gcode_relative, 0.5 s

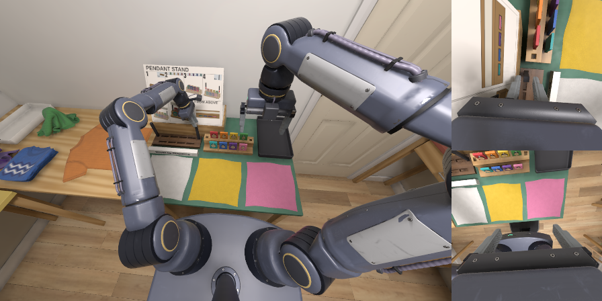R 370 -74 421, 0 0 -100, 0 -100 0, 110. L 638 232 156, 1 -26 -97, -100 0 -1, 25. Base. Head 5 55. Camera 46 7 759, 57 5 -82, 9 -100 0

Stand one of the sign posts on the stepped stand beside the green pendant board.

T2 G91 G1 X0.0 Y-0.2 Z-10.4
